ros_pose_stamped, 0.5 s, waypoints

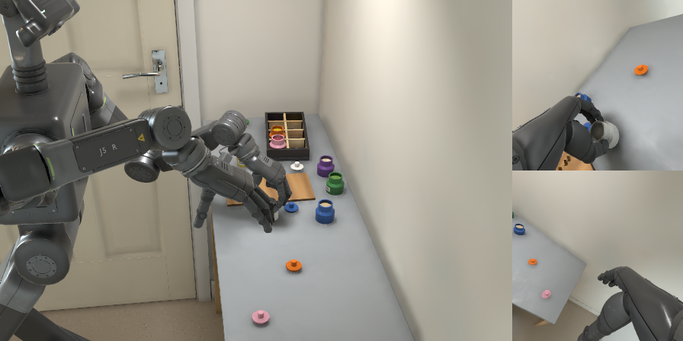R 383 -328 338, 0 0 -100, 100 0 0, 96, tips 15 -12 123, 21 106 124, 4 106 125, -13 107 122, -28 104 102. L 488 122 55, 0 0 -100, -94 34 0, 31, tips 15 -24 124, 24 -69 125, 6 -70 125, -10 -40 59, -21 -40 54. Base. Camera 360 -1267 1030, 6 84 -53, 100 -7 -1
right_pose: {position: {x: 0.3826, y: -0.3284, z: 0.3384}, orientation: {x: -0.707, y: -0.707, z: 0.000, w: 0.001}}
right_gripper: {position: 0.0960}
right_thumb: {thumb_x: 0.0149, thumb_y: -0.0120, thumb_z: 0.1231}
right_index: {index_x: 0.0211, index_y: 0.1056, index_z: 0.1242}
right_middle: {middle_x: 0.0039, middle_y: 0.1063, middle_z: 0.1253}
right_ring: {ring_x: -0.0125, ring_y: 0.1067, ring_z: 0.1216}
right_little: {little_x: -0.0282, little_y: 0.1043, little_z: 0.1022}
left_pose: {position: {x: 0.4876, y: 0.1217, z: 0.0551}, orientation: {x: 0.576, y: -0.817, z: -0.001, w: 0.001}}
left_gripper: {position: 0.0308}
left_thumb: {thumb_x: 0.0153, thumb_y: -0.0236, thumb_z: 0.1239}
left_index: {index_x: 0.0239, index_y: -0.0686, index_z: 0.1251}
left_middle: {middle_x: 0.0062, middle_y: -0.0700, middle_z: 0.1252}
left_ring: {ring_x: -0.0095, ring_y: -0.0399, ring_z: 0.0588}
left_little: {little_x: -0.0213, little_y: -0.0400, little_z: 0.0537}
base: {forward: 0.0000, left: 0.0000, turn_left: 0.000}

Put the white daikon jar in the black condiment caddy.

right_pose: {position: {x: 0.3824, y: -0.3283, z: 0.3385}, orientation: {x: -0.707, y: -0.707, z: 0.000, w: 0.001}}
left_pose: {position: {x: 0.4969, y: 0.1465, z: 0.1301}, orientation: {x: 0.569, y: -0.822, z: -0.001, w: 0.001}}
left_gripper: {position: 0.0158}
left_thumb: {thumb_x: 0.0170, thumb_y: -0.0410, thumb_z: 0.1191}
left_index: {index_x: 0.0227, index_y: -0.0600, index_z: 0.1231}
left_middle: {middle_x: 0.0060, middle_y: -0.0603, middle_z: 0.1222}
left_ring: {ring_x: -0.0105, ring_y: -0.0417, ring_z: 0.0568}
left_little: {little_x: -0.0215, little_y: -0.0418, little_z: 0.0505}
base: {forward: 0.0000, left: -0.0001, turn_left: 0.000}
